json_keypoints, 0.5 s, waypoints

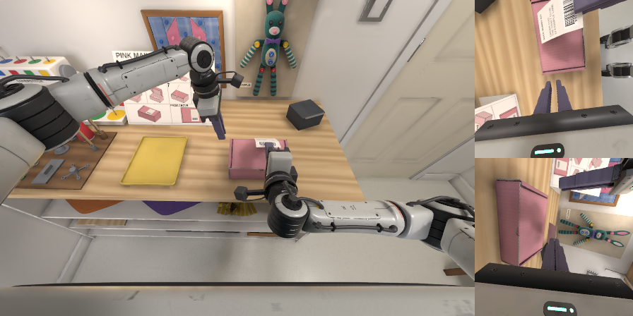R 497 -97 154, 94 -3 -34, 34 -1 94, 0. L 574 54 137, 7 -14 -99, -100 2 -7, 13. Base. Head 0 52. Camera 145 0 551, 61 0 -79, 0 -100 0
{"right": {"points": [384.4, -93.5, 195.7, 493.6, -97.1, 145.0, 500.5, -97.3, 163.9]}, "left": {"points": [566.5, 70.6, 255.3, 557.7, 54.1, 135.6, 591.1, 53.5, 137.9]}, "base": [0.0, 0.0, 0.000], "head": [0.000, 0.909]}

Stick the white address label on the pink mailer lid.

{"right": {"points": [387.7, -94.9, 184.0, 497.0, -97.5, 133.5, 503.9, -97.7, 152.3]}, "left": {"points": [571.5, 12.4, 247.7, 560.2, 2.1, 127.5, 593.6, 1.5, 129.1]}, "base": [-0.1, 0.0, 0.000]}
